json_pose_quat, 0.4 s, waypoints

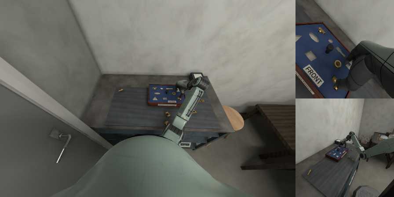R 642 -277 904, 3 1 -100, 97 24 3, 36, tips 20 18 149, 20 94 150, 8 52 89, -13 49 79. Base. Camera 105 -2 1544, 60 -2 -80, -3 -100 0
{"arm": {"position": [0.642, -0.277, 0.904], "rotation": [0.010, 0.614, 0.789, 0.014], "gripper": 0.036, "thumb": [0.020, 0.018, 0.149], "index": [0.020, 0.094, 0.150], "middle": [0.008, 0.052, 0.089], "ring": [-0.013, 0.049, 0.079]}, "base": [0.000, 0.000, 0.000]}

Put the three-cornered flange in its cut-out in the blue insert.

{"arm": {"position": [0.519, -0.387, 0.888], "rotation": [0.007, 0.643, 0.766, 0.009], "thumb": [0.019, 0.018, 0.149], "index": [0.019, 0.093, 0.150]}, "base": [0.000, 0.000, 0.001]}
